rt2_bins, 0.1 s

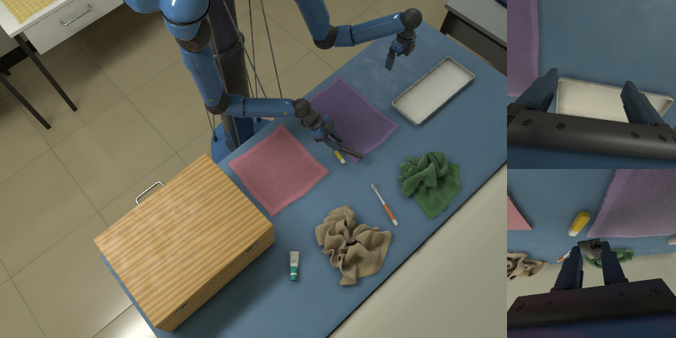R 465 87 890, 68 27 -68, -37 93 0, 29. L 386 504 984, 0 0 -100, 0 100 0, 94. Base. Camera 945 -637 2425, -37 24 -90, 66 75 -7

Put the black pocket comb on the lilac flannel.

0 121 132 129 127 128 140 185 128 128 128 128 128 128 0 128 128 128
